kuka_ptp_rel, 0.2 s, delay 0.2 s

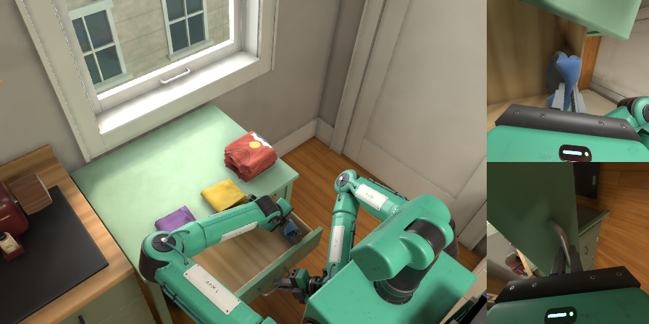R joints 60 21 -125 134 -20 -91 26, 347 9 672, 74 42 -52, -57 -1 -82, 10. L joints 94 14 -109 107 -101 38 97, 483 -140 770, 7 -55 -83, -5 -83 55, 14. Torso joints 485. Base. Camera -13 468 1912, 52 -43 -74, -64 -77 1

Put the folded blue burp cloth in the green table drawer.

R: PTP_REL {A1 0.03, A2 0.00, A3 0.04, A4 0.03, A5 0.07, A6 0.00, A7 -0.02}
R: GRIP(0.2)
L: PTP_REL {A1 -0.08, A2 0.02, A3 -0.03, A4 -0.08, A5 0.00, A6 -0.04, A7 -0.09}
L: GRIP(7.5)
